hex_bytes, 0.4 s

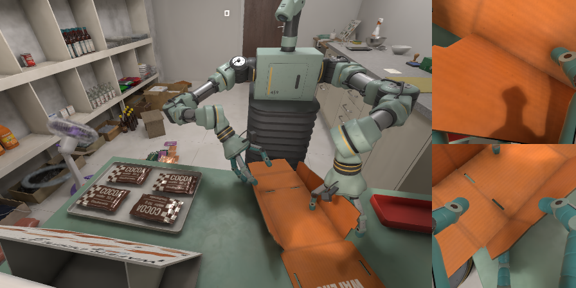R 118 466 498, 57 70 -43, -80 36 -48, 100, tips 0 -58 146, 50 29 147, -50 29 147. L 346 497 370, 16 98 -11, -90 19 39, 130, tips 0 73 146, 63 -37 147, -63 -36 147. Base. Camera 527, -2 56 83, 100 3 0

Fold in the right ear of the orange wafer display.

90D6268597F08B184E4C18008008008008008008008008007EB7F57FB8087F77E112280080480F800800800800800800800800800
